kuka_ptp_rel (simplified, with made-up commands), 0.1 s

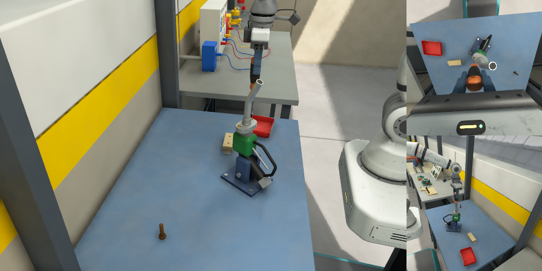R joints 12 3 112 0 66 163, 462 -84 399, 0 0 -100, -9 100 0, 32. Torso joints 511. Base. Camera 383 816 744, 22 -81 -55, -97 -26 0

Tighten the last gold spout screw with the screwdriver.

PTP_REL {A1 0.14, A2 0.12, A3 -0.19, A4 0.10, A5 0.10, A6 -11.60}
GRIP(23.2)
